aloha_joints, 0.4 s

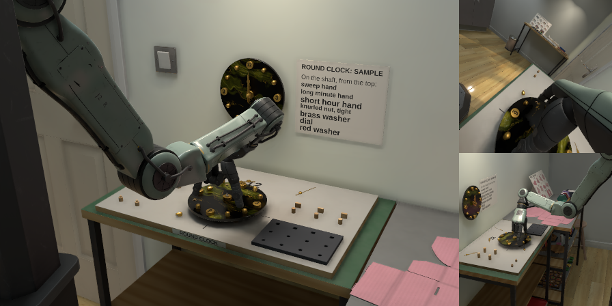R joints 32 24 78 38 -110 -98, 548 -160 927, 1 1 -100, 24 97 1, 78, tips 29 -9 149, 22 124 149, 8 52 90, -13 48 80. Torso joints 768. Base. Camera -572 -467 1517, 90 22 -38, 23 -97 -2
[0.559, 0.412, 1.354, 0.665, -1.918, -1.708, 0.68, 0.029, -0.009, 0.149, 0.022, 0.124, 0.149, 0.008, 0.052, 0.090, -0.013, 0.048, 0.080, 0.768, 0.000, 0.000, 0.000]

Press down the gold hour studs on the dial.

[0.560, 0.415, 1.388, 0.676, -1.946, -1.680, 0.70, 0.021, -0.013, 0.148, 0.020, 0.125, 0.149, 0.008, 0.052, 0.089, -0.013, 0.048, 0.080, 0.768, 0.000, 0.000, 0.000]
